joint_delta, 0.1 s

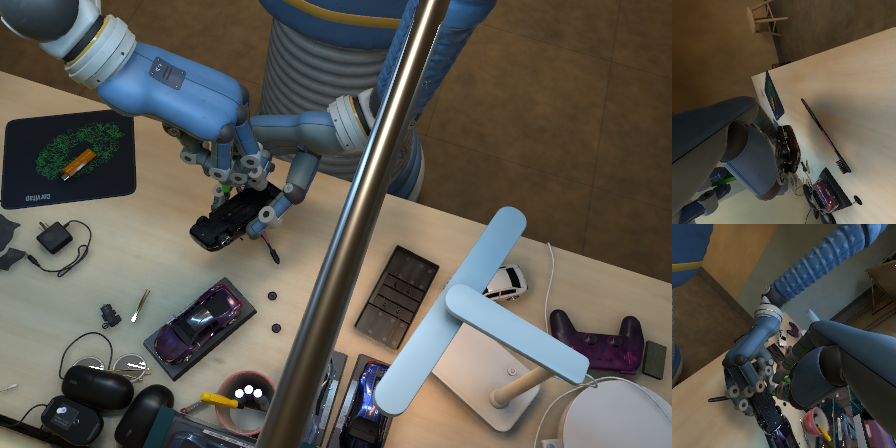R joints 88 40 83 102 114 45 126, 598 -33 231, 13 14 -98, -18 98 12, 0, tips 27 63 197, 42 86 199, 11 89 199, -19 69 90. L joints 107 -5 10 117 -42 66 -98, 605 -7 100, 88 -25 -40, 34 92 17, 32, tips 26 -37 198, 27 -117 199, 11 -72 101, -19 -69 90. Torso joints 328. Camera 1005 231 993, -44 -8 -90, -31 95 6

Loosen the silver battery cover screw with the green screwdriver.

R498497499497500499499500t501510497i499495498m500495498r500500500 L501500500501500500500485t501473494i503528494m500500500r500500500
